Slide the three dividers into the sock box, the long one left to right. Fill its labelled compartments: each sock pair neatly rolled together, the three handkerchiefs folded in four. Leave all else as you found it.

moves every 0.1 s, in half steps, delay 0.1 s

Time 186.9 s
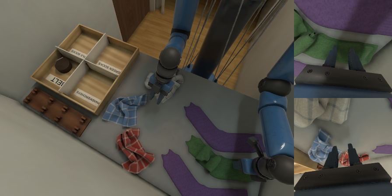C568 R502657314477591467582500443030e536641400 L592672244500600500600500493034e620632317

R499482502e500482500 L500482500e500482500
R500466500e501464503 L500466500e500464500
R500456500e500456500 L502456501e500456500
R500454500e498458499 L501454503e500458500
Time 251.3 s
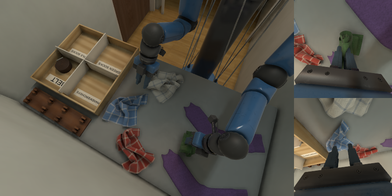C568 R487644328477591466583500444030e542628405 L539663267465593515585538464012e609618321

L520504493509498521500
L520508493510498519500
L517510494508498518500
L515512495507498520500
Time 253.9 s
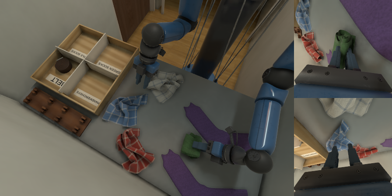C568 R487644328477591466583500444030e542628405 L546670264438574525569567473027e618621321

L505498499500500500505
L505496499498500499500
L506494497499500497500
L511494497499500495500
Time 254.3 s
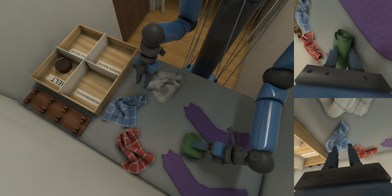C568 R487644328477591466583500444030e542628405 L548669264439575525570566473032e618621321

L515494495497500494505
L518492492496500491500
L519488490496500491500
L519482490495498488500
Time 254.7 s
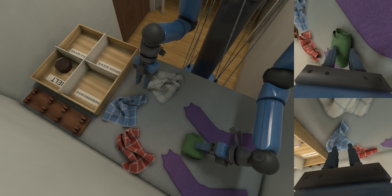C568 R487644328477591466583500444030e542628405 L551667262443579522574561471037e619621321

L518478489495498485500
L516472488494498483500
L517468487494496483504
L517470487494496483500
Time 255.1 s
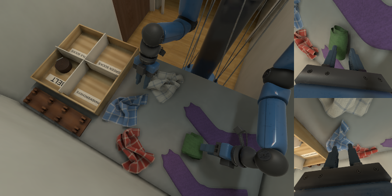C568 R487644328477591466583500444030e542628405 L555661259453587517581550470037e618621320

L518474485494498483500
L523480481494496483500
L527486477496492484500
L531488470496490484500
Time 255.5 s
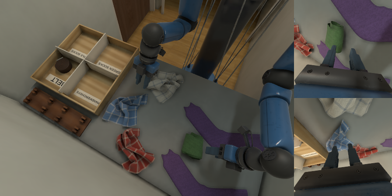C568 R487644328477591466583500444030e542628405 L560657255464593512588538472041e616619318

L536488465496492484500
L541490461496492484500
L543492458496490484500
L548494454496490484500
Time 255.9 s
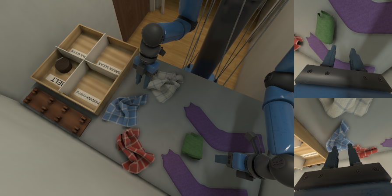C568 R487644328477591466583500444030e542628405 L569655247475597507594526477041e616617313

L547498455496492484500
L528498472497496489500
L509498492
hold
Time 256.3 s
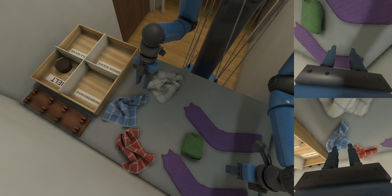C568 R487644328477591466583500444030e542628405 L575654240483598504596518480041e616615310

hold
R525500473503498499509
R549502443506494497516
R558504432509492496500
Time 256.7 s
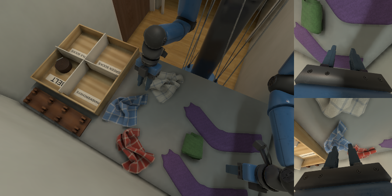C568 R492644322479592468584500446031e539629402 L575654241483598504596518480041e616615310

R555506433507494495522
R553506436507494495500
R553508441507492495507
R552508442507492495500
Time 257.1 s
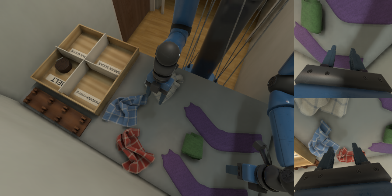C568 R504646308483595473586501450060e533629391 L575654240483598504596518480041e616615310

R551508444508492493507
R550510446508492493500
R549512447507494495506
R546512448506494494500 L500500500
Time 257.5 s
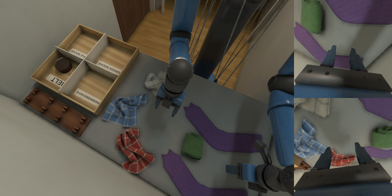C568 R515649296488597479589501454073e532628379 L575654240483598504596518480041e616615310

R544510452506492494507
R544510456507492495500
R544512456507492495503
R541514457507494495500
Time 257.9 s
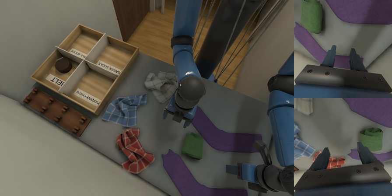C568 R525651285492598484592501460083e533625368 L575654241483598504596518480041e616615310

R539514460506496497503
R538516462506496497500
R537518464507496495503
R537520464509494496500
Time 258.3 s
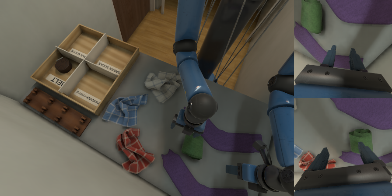C568 R534655277495599490593500462089e535622358 L575654240483598504596518480041e616615310

R536522465508494498500
R534524469506496497500
R533526471507496495505
R532526472507496495500
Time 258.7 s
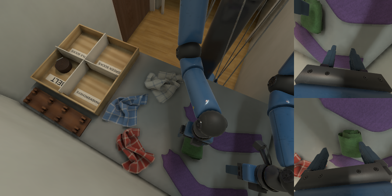C568 R541661269498600496594501466094e537618350 L575654240483598504596518480041e616615310

R528522475506496497500
R516514484
R505504496501498498500
hold
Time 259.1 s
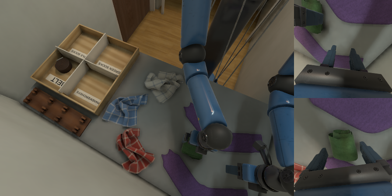C568 R545664266500600500595500468094e539615345 L575654240483598504596518480041e616615310

R499498502500500500500
R500502500
R501516498
R498532499
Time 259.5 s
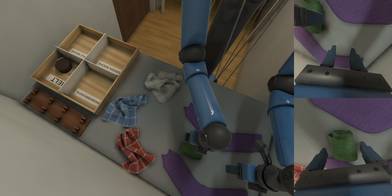C568 R545666266500600500595500468094e539615345 L575654241483598504596518480041e616615310

R498538499500502500500
R498536499
R498530499
R499526502498502499500
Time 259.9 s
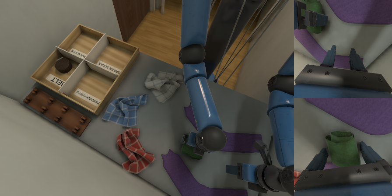C568 R545674265500600500594500467094e538615345 L575654240483598504596518480041e616615310

R500518500
R500510500
R500504500
hold
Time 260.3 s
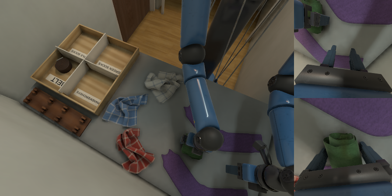C568 R545677265500600500594500466094e538615345 L575654240483598504596518480041e616615310

hold
R500498500500500500488
hold
hold
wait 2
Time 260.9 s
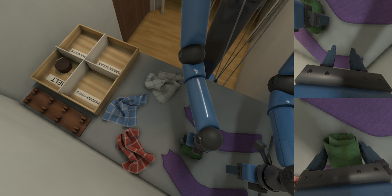C568 R545677265500600500594500466082e538615345 L575654240483598504596518480041e616615310

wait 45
R500500500500500500490
R500500500500500500490
R500500500500500500490
hold
R500498500500500500492
hold
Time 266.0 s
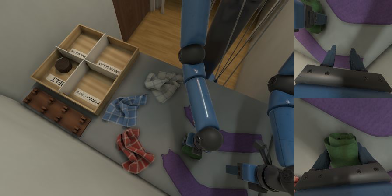C568 R545677265500600500594500466072e538615345 L575654240483598504596518480041e616615310

hold
hold
hold
hold
R500500500500500500490
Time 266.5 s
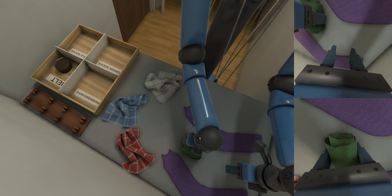C568 R545677265500600500594500466067e538615345 L575654240483598504596518480041e616615310

hold
R500500500500500500497
hold
R500500500500500500490
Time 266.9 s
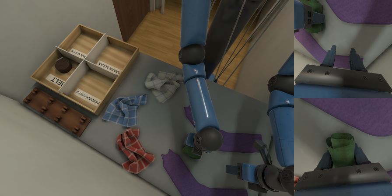C568 R545677265500600500594500466054e538615345 L575654240483598504596518480041e616615310

hold
R501500503500500500497
hold
R500500500
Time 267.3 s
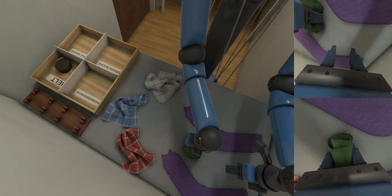C568 R545677265500600500594500466042e538615345 L575654240483598504596518480041e616615310

R500500500500500500490
hold
R500500500500500500497
hold
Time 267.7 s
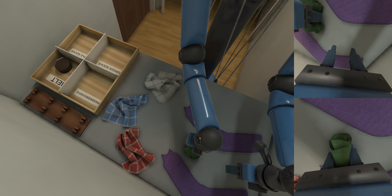C568 R545677265500600500594500467032e538615345 L575654240483598504596518480041e616615310

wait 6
R500500500500500500497
R500498500
hold
hold
hold
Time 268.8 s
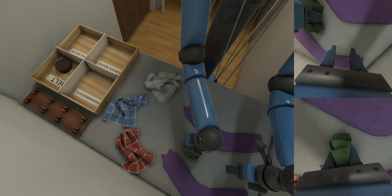C568 R545676265500600500594500467030e538615345 L575654240483598504596518480041e616615310

hold
R500498500500500500496
hold
R499490502
R498478503
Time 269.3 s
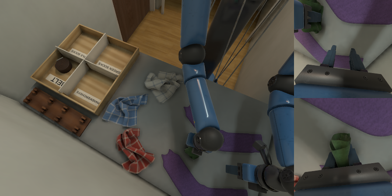C568 R545676265500600500594500467028e538615345 L575654240483598504596518480041e616615310

R496464502
R495452504
R494448503
R491452504
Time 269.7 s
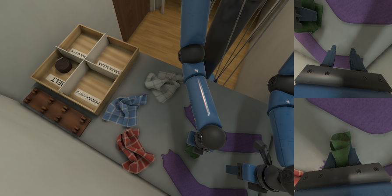C568 R544667266500600500594500467028e538615346 L575654240483598504596518480041e616615310

R487460506499502502500
R481470512496502502500
R473474519495502501500
R464476526495502501500
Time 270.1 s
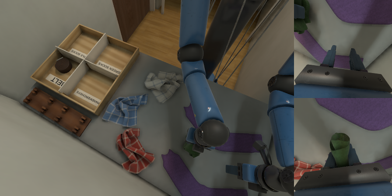C568 R540659268499600497594500466028e536617349 L575654240483598504596518480041e616615310

R454478531495504504500
R446478538495504504500
R440480544495502501500
R437482549495502501500
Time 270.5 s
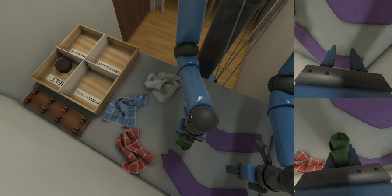C568 R530654275497600493593500464028e533621357 L575654240483598504596518480041e616615310

R433482551495502504500
R430484552495502504500
R431488555495504501500
R433490556495504501500
